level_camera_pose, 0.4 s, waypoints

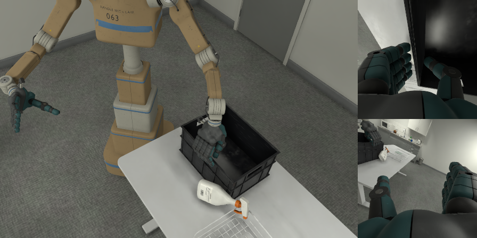R -623 1094 974, 71 7 -70, -63 -37 -68, 156, tips 0 -96 181, 43 93 184, 14 93 184, -14 93 184, -43 93 184. L 198 1235 870, -1 94 -33, 83 19 52, 34, tips 0 32 181, 43 -28 183, 14 -28 183, -14 -28 183, -43 -28 183. Camera 1458, 3 75 67, 100 -4 0
R344773493571507430437463432156t500500500i500500500m500500500r500500500l500500500 L549809468499594467583519552034t500500500i500500500m500500500r500500500l500500500

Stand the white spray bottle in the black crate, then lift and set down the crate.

R344773494571507430437463432156 L549816467499594467583519552020t500493500i500508500m500508500r500508500l500508500
